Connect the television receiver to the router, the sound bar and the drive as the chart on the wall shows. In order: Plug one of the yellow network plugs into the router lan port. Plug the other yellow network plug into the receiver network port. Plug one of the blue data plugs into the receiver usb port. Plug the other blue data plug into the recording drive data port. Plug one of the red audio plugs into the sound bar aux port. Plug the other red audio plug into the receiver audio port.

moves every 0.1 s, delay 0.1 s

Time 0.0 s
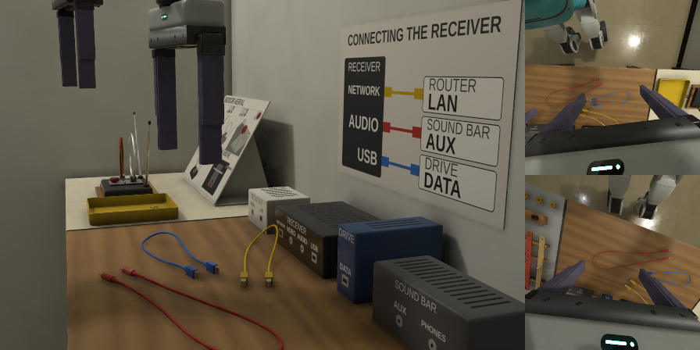C510 R479524420500600500451500587128e486468346 L425506489500600500450500587128e352444509

hold
L500500501
L499500503500499500500
L496499508500497499500
L493499514501496498500e487503501
L491499520501495498500e483503501
L488499524501493498500e480505502
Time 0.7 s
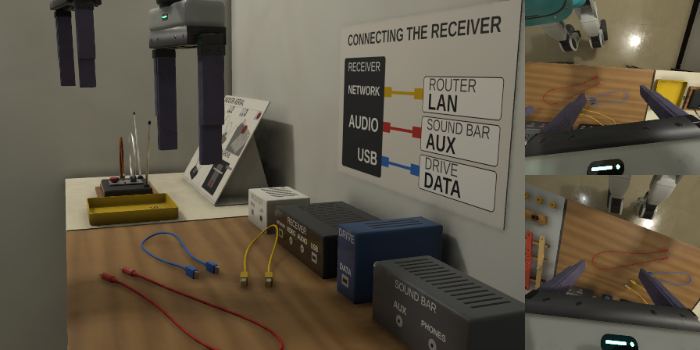C510 R479524420500600500451500587128e486468346 L422505494502600501447500585128e347445509

L485500527500492497500e476508503
L482502529500491497500e473512504
L479504531499490497500e472515504
L477508531498490497500e470518504
L476512530498490497500e470522504
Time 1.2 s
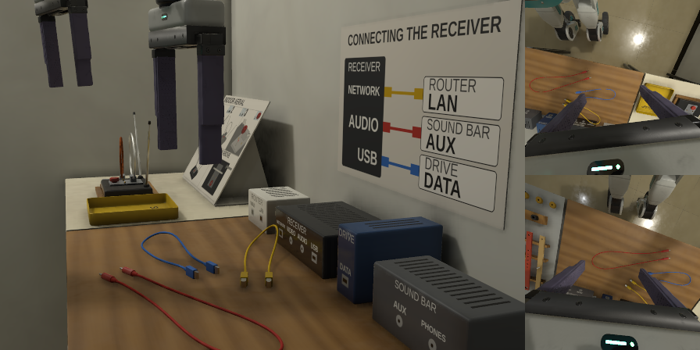C510 R479524420500600500451500587128e486468346 L413506509508600500433505574128e332453512

L475516528497490497500e471527505
L477521524495492497500e473532506
L480527518494494497500e476535506
L484532512493495498500e482538507
L490535506493497498500e488541508
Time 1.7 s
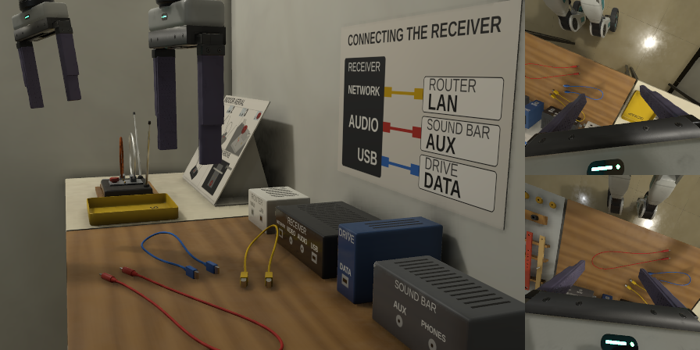C510 R479524420500600500451500587128e486468346 L401518522515598492424517562128e318472515

L497537500493500498500e495543509
L504538493492503498500e503543510
L511538486493505499500e509541511
Re500500499 L518536481494508499500e517541511
L523533475495511499500e523540511
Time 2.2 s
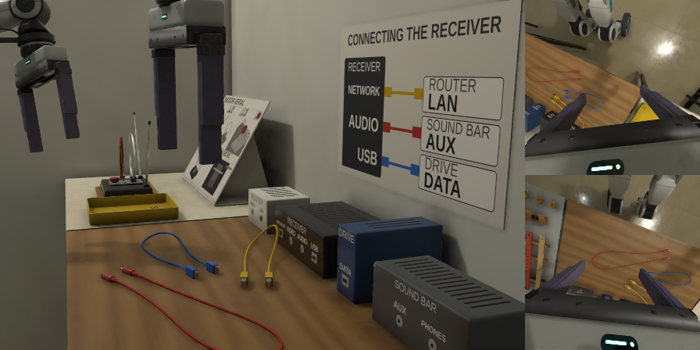C510 R479524420500600500451500587128e486468346 L403538519518596477427529562128e321496521

L528528471497513499500e531533511
L529525468498515500500e535527510
L530519468500516499500e539523508
L529516467502517499500e540515507
L527513468504517500500e542510505
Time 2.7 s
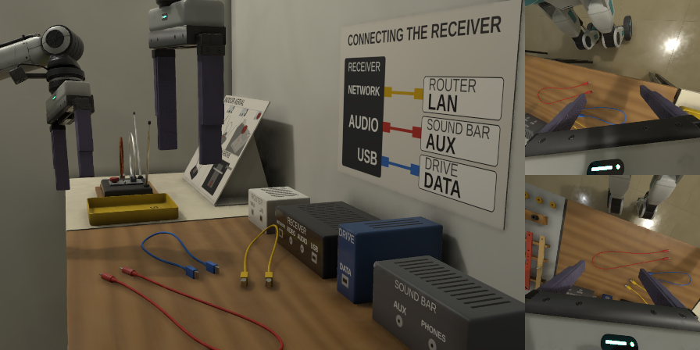C510 R479524420500600500451500587128e486468346 L418552502512594469447532578128e341510526

L525509470506517500500e541503504
L522507473508516500500e540498502
L520505476509515499500e539495500
L517503479508515499500e534493499
L514502483508514500500e532489498
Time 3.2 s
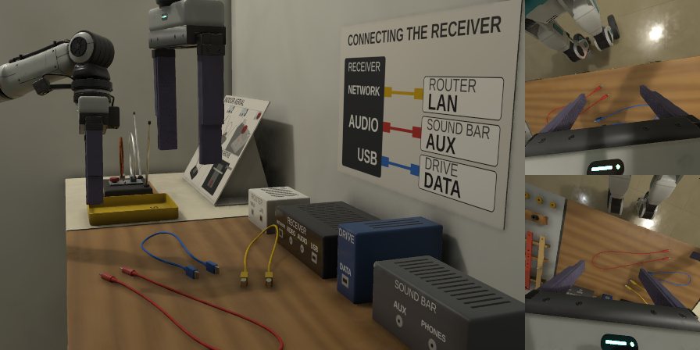C510 R479524420500600500451500587128e486468346 L430556488503598479471521593128e359510527

L512501487509512500500e529488497
L510501490509510500500e524489497
L508501493507508500500e519489497
L506500495506507500500e515491497
L505499496505505499500e510493498
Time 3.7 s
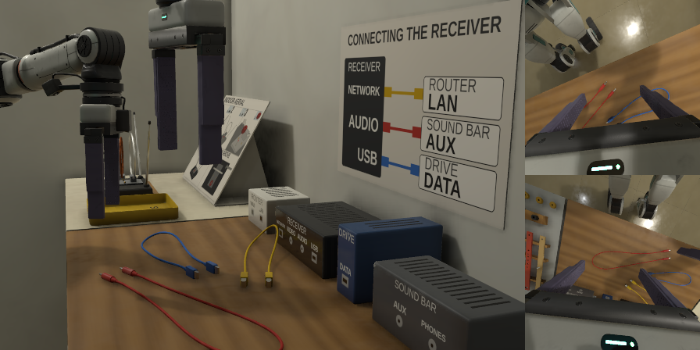C510 R479524420500600500451500587128e486468346 L436557481500600495494505600128e376503525

L503500497504503499500e506495499
L502500499502502500500
hold
hold
hold
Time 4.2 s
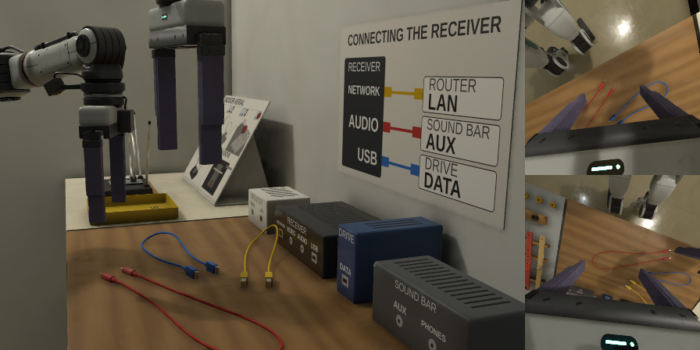C510 R479524420500600500451500587128e486468346 L438557480500600500499500600128e378502524

B500500507
B500500522
L499500501 B500500537
R499500502 B500500541
B500500532
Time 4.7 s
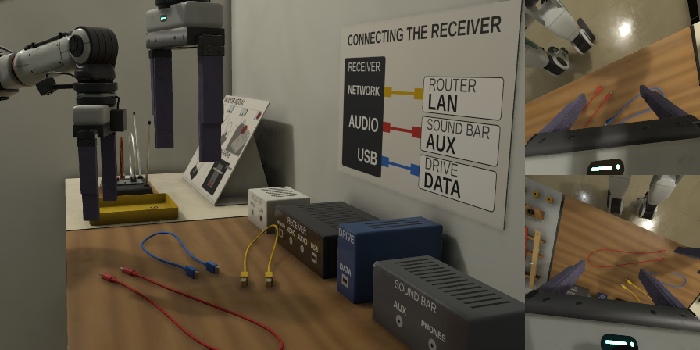C510 R477524428500600500444500583128e490468357 L430557485500600500491500600128e365502524

hold
R501500498 L501500499
hold
hold
hold
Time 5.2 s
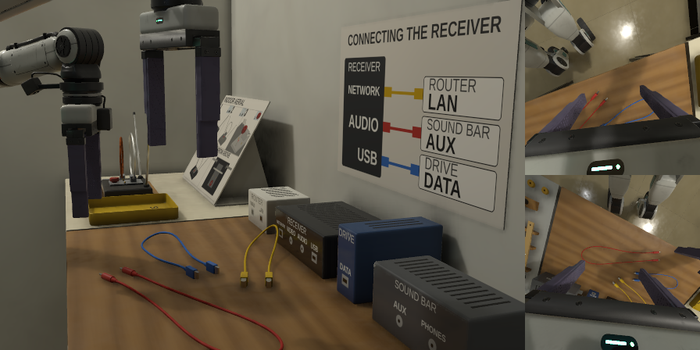C510 R475524432500600500441500581128e491468359 L427557487500600500487500599128e362502524

R502502501500504500460 L503500500498502498460
R504505503500510500460 L506500499495504495460
R506510507500518500460 L511500498490506490460
R509514510500525500460 L516500497485508487500
R513518513500530500460 L521499497482508485460
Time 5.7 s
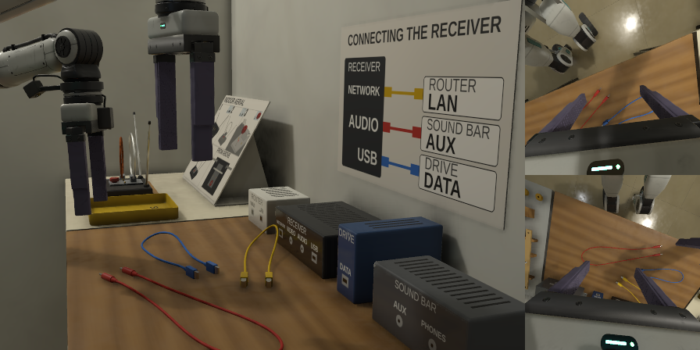C510 R477528434500600500458500591088e491469361 L431557487510599489495512599113e355504525

R516521514500532500460 L524498498481508485460
R516524515500533500460 L524497498480507486460
R517524516500533499460e499505513 L524496498479506487467
R517524516501533499470e498503514 L523496498479505488500
R516523516501533499500e499507514 L522496498479503489500
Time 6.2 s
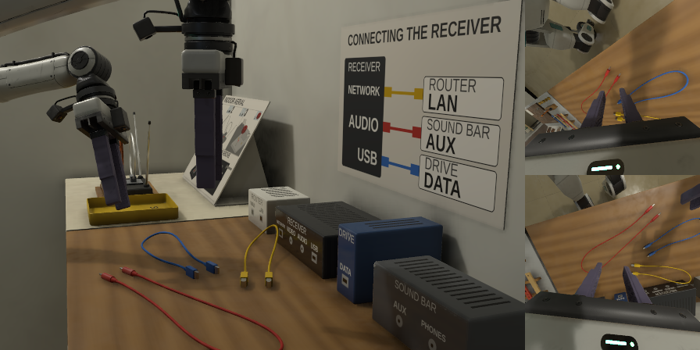C510 R486540442500600499519501598048e491473368 L443555485529582451515546587030e349512524

R516523516501533500500e499510515 L520496498480502491500
R517523516501533500500 L516496499481502493500
R517523516500533499500 L511496499486501496500
R516523516500533499500 L506498499492500498500
R516524516501533499500 L503499499496500499500
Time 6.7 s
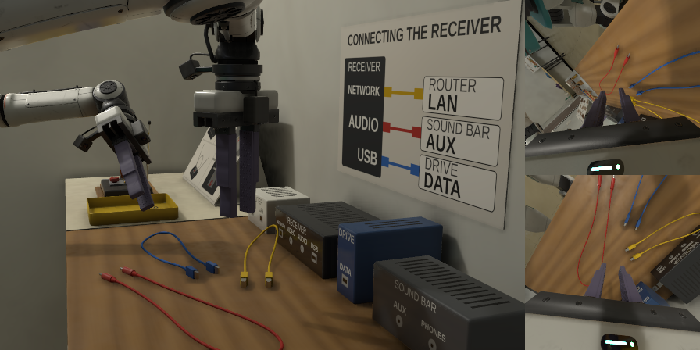C510 R495552451500600499573501568030e489479378 L452553485536558427525569567030e353520521

R516524516501533500500
R516522515501533500500
R514522513500532499500
R511525511500527499500
R508527508501520499500
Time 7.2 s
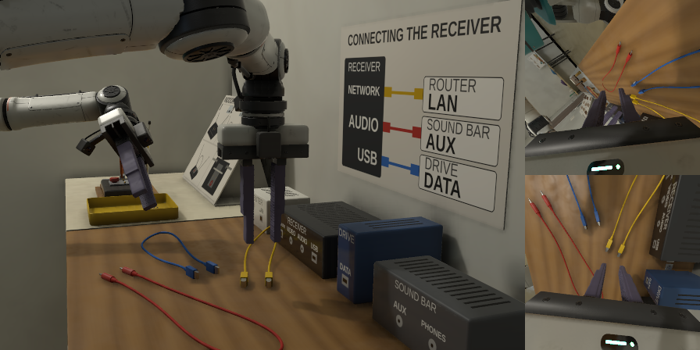C510 R503565459500600499599501513030e486487388 L452553485537556426526571566030e354520521

R505522504501512499500
R502515502
R500508501500501500500
hold
R500500500
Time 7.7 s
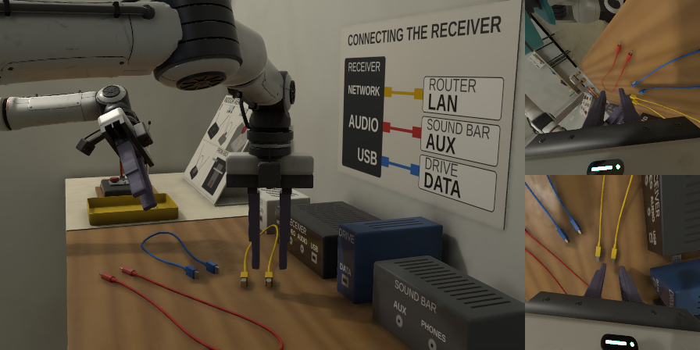C510 R505574461500600500600500498030e485491390 L452553485537556426525571566030e354520521

hold
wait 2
R500502500
R500504500
R500506501
R500506501
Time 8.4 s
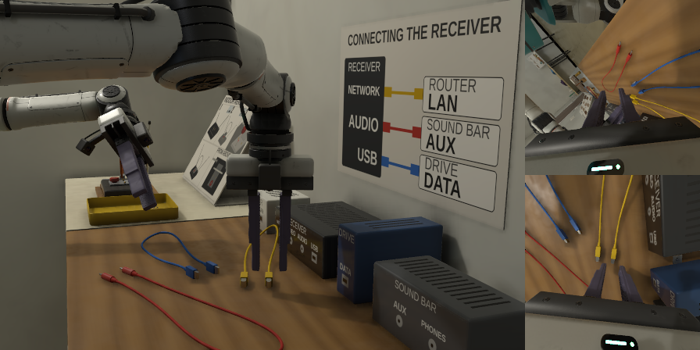C510 R505575461500600500600500498030e485492390 L452553485537556426525571566030e354520521

R500506501
R500506500
R499506500
R499506501
R500505501500499499500
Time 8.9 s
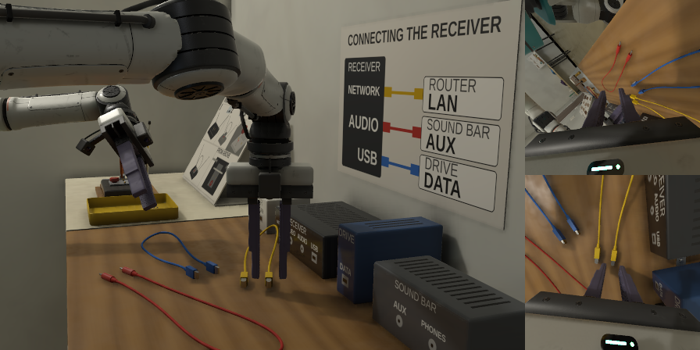C510 R505579461500600500600500498030e485494391 L452553485537556426525571566030e354520521

R500505501
R500506501
R500506500
R500506500
R500506500501500500500
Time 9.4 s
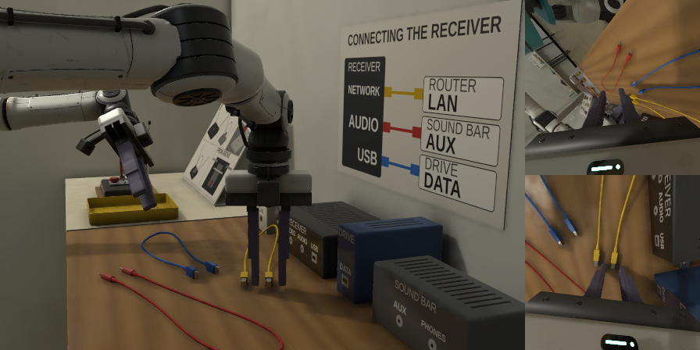C510 R504581461500600500600500499030e485495391 L452553485537556426525571566030e354520521

R500506501
R501505500
R500505500
R500505500
R500500500
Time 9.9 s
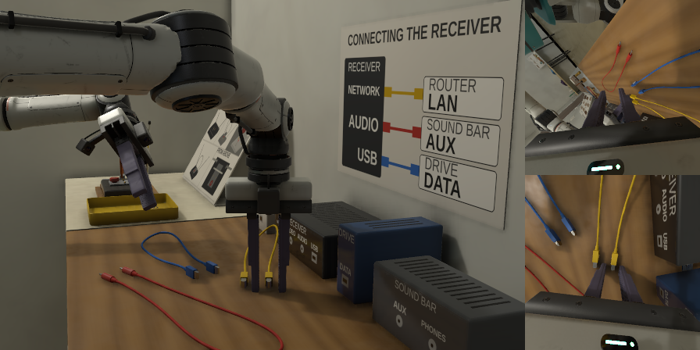C510 R505584462501600501600500499030e485497391 L452553485537556426526571566030e354520521

hold
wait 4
R500500500500500500470
hold
hold
hold
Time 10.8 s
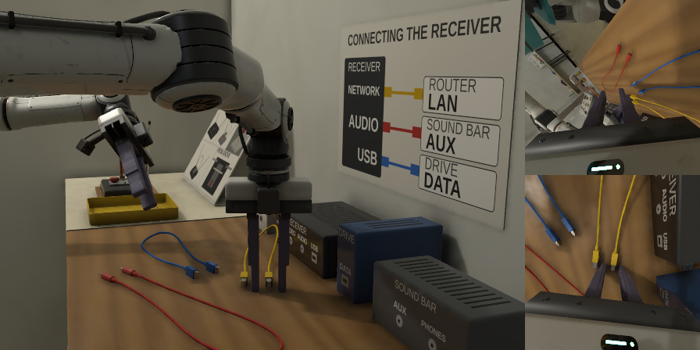C510 R505584462500600500600500499030e485497391 L452553485537556426525571566030e354520521

hold
hold
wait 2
R500495500
R500487500
R499476501500499499500
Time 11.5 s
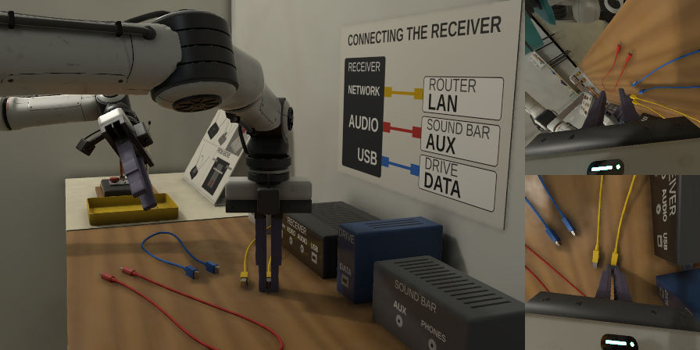C510 R505582461500600500600500499007e485495391 L452553485537556426525571566030e354520521

R498468502500496497500
R493469505500490494500
R488475510500484490500
R482486515502478487500
R477494519504475485500
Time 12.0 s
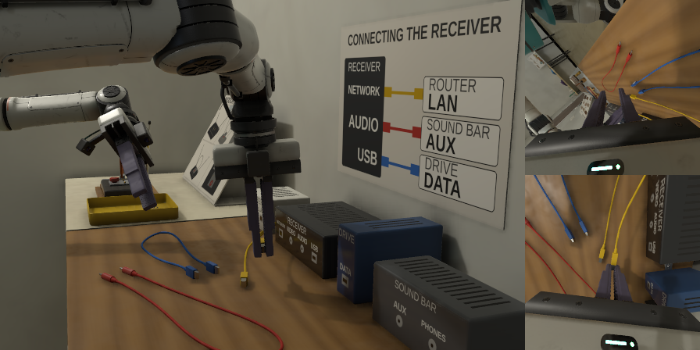C510 R501568465512599503598487517007e485485390 L452553485537556426526571566030e354520521

R474499521506474484500
R472499524507474485500
R471499525509474486500
R470499525510473487500 L500500501
R469499525512473488500 L502502506
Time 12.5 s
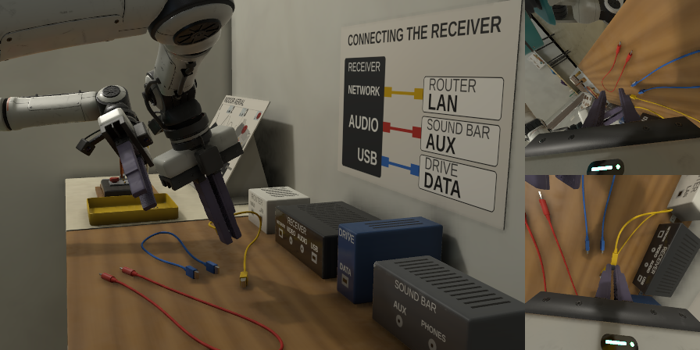C510 R486567477534590527570457556007e483479391 L452553485537556426526571566030e354520521

R469498525513474489500 L505506512
R472498522513475491500 L508510522
R476499518512477493500e505505494 L510513529
R483499513510483496500 L510513525
R489499508506490498500 L508513514
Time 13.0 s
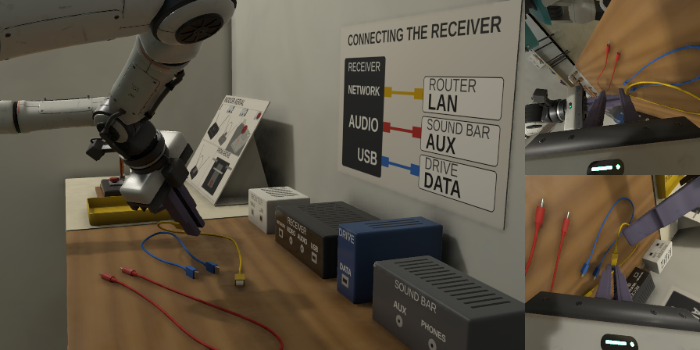C510 R471566489528574561531433567007e484481389 L456557495536556425526571565030e361521520

R495499503503495499500 L509514497
R499499501 L510515485
L509514482
L506510487
L503505493
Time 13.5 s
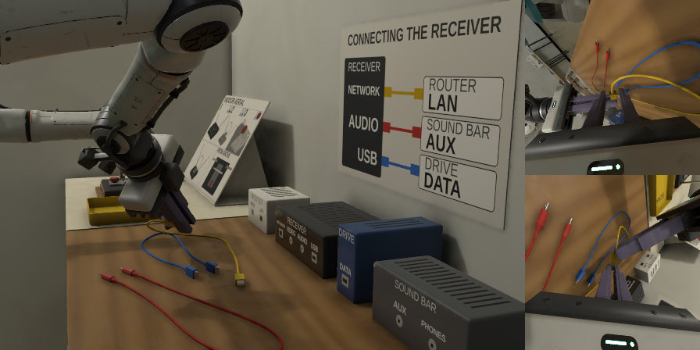C510 R469566490525571566526430566007e485482388 L460565491536556426526571566030e365525518

hold
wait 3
L500500500500500500470
hold
hold
hold
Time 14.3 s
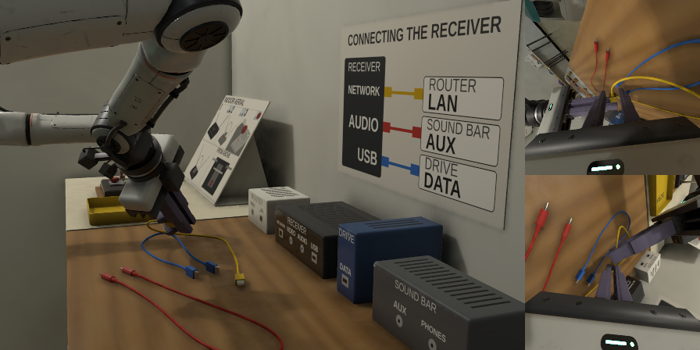C510 R469566490525571566526430566007e485482389 L461566490537556426525571566016e365525518

hold
hold
hold
hold
hold
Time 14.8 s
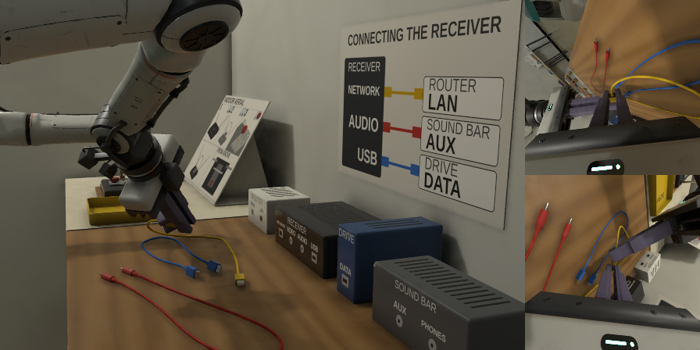C510 R469566490525571566526430566007e485482389 L461566490537556426525571566015e365525518

hold
hold
hold
hold
hold
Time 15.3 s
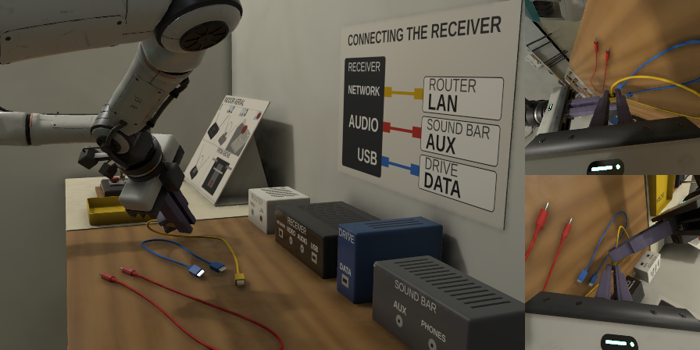C510 R469566490525571566526430566007e485482389 L461566490537556426525571566015e365525518

hold
hold
hold
hold
hold
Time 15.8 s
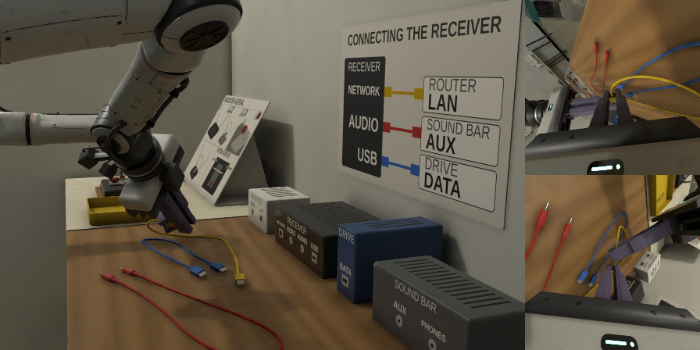C510 R469566490525571566526430566007e485482389 L461566490537556426525571566015e365525518

hold
hold
hold
R500501500500500500523
hold
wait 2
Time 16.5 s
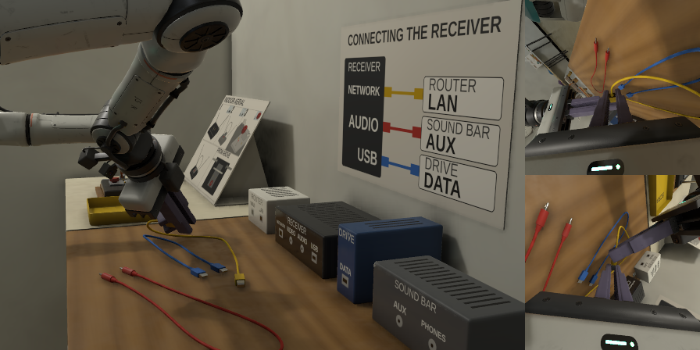C510 R469566490525571566526430566029e485482389 L461566490537556426525571566015e365525518

hold
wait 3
R498495497
R497491492 L501500501
R496485485 L503500505503498499500
R495482479 L506501510506495498500
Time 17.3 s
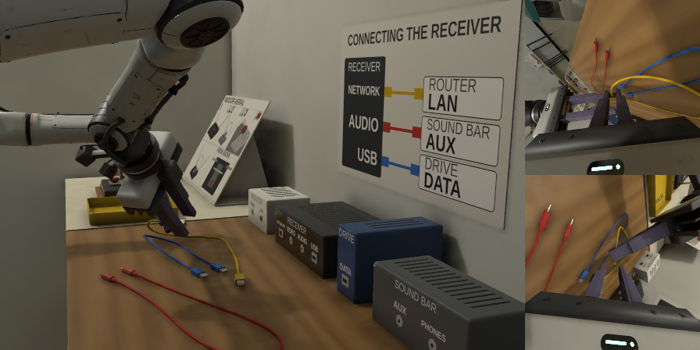C510 R468563488525571566526430566030e486479386 L461566491537556426525570566015e365525518

R499485475 L511502520510491497500
R506492471e508489474 L516504530514487496500e488490506
R514497463e511492464 L520504540517484496500
R518500455e513496454 L523504545518483497500
R521501449e512500444 L524504547519483498500
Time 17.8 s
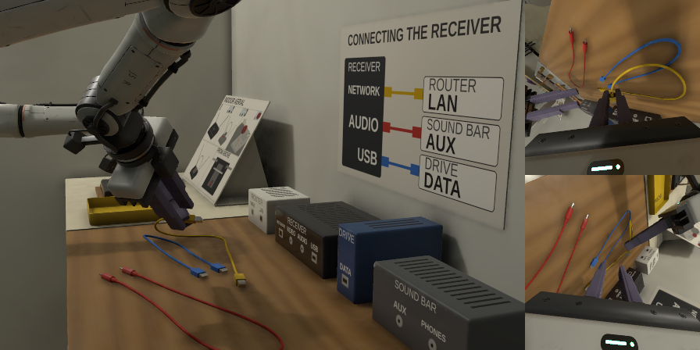C510 R471558471525571566526429566030e491474368 L469567506554569451512551585015e360520520

R523500446e511509432 L523504549519483499500
R522500444e506522425 L522503549519483501500
R522501444e498529420 L522503548519483502500
R523501444e487526419 L520505544519483503500
R524501444e476521421 L517507540518484503500
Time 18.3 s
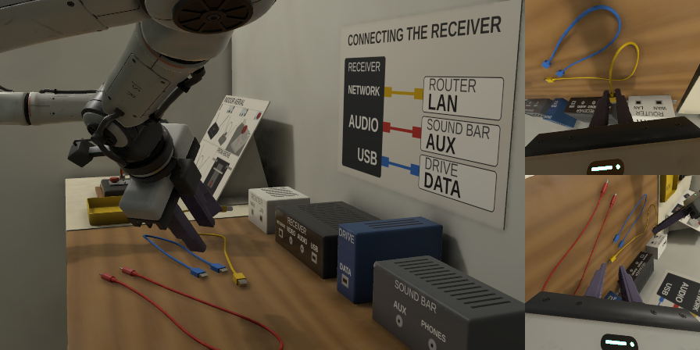C510 R482558444525571566526429566030e493482335 L481569529562578491487522597015e365516521

R523500445e466520425 L517513530514488503500
R522501446e458522431 L517520521509492502500
R520501452 L513521512505495502500
R516500461 L507516506
R511500473 L503509502
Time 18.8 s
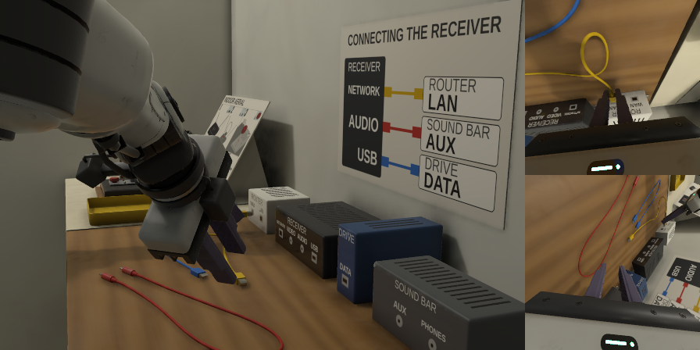C510 R495558413525571566526429566030e470496293 L490577544557580520467500595015e378516516

R507500484
R504500493
hold
hold
hold
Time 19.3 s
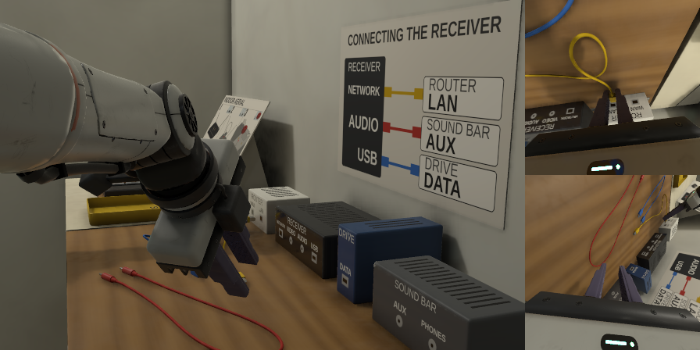C510 R497558407525571566526430566030e466498289 L490579544557580520467500594015e379516516

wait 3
L501500500
L503500499
L506500499
L506500499
L506500499
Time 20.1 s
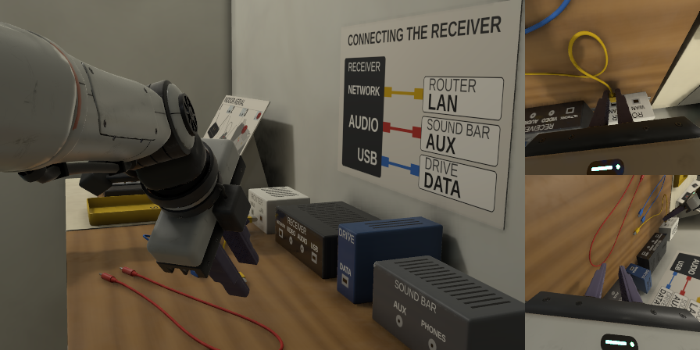C510 R497558407525571566526430566030e466498289 L492579544557580520467500595015e381516515

L505500501
L505500502
L505500502
L505500502
L506501502
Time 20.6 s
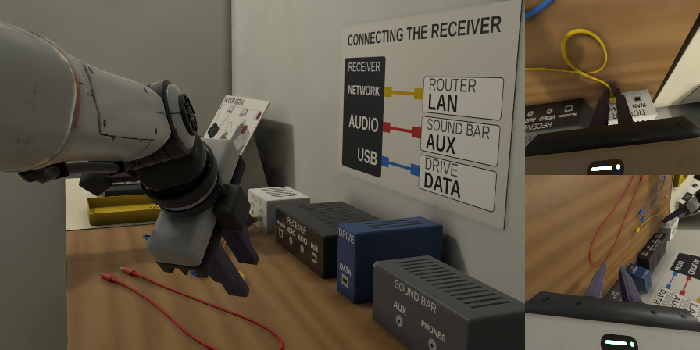C510 R497558407525571566526430566030e466498289 L495579545557580520467500594015e384516513

L507501502
L507501502
L507501502500500499500
L509501503
L510501504
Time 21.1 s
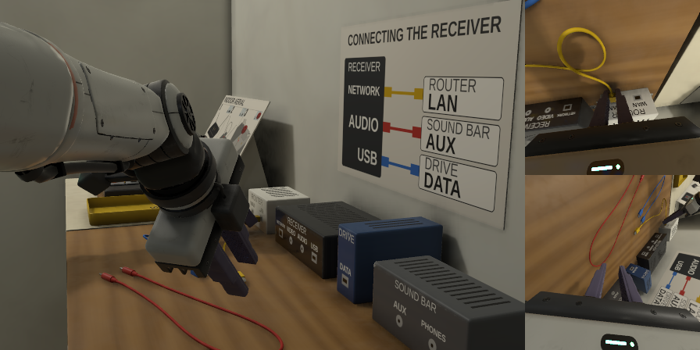C510 R497557406526571566526429566030e466498289 L497579545557580519468500595015e387516511

L510501503
L501501500500500500500
hold
L501501500
hold
